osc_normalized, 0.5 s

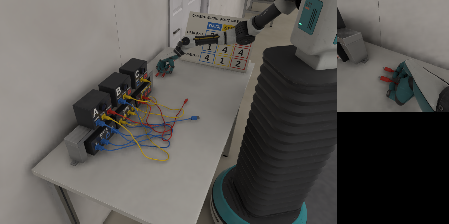R 510 -488 2, 23 46 -86, 90 -44 0, 5, tips 18 33 105, 18 61 106, 6 43 71, -10 40 64, -21 39 58. Base. Camera 720 769 722, -15 -77 -62, -98 18 1

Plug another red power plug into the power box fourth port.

[0.041, 0.089, -0.011, 0.000, 0.000, 0.000, 0.81, -0.005, -0.036, 0.018, -0.005, 0.035, 0.018, 0.000, -0.001, 0.022, 0.000, 0.002, 0.019, -0.007, 0.000, 0.022, 0.000, 0.000, 0.000]
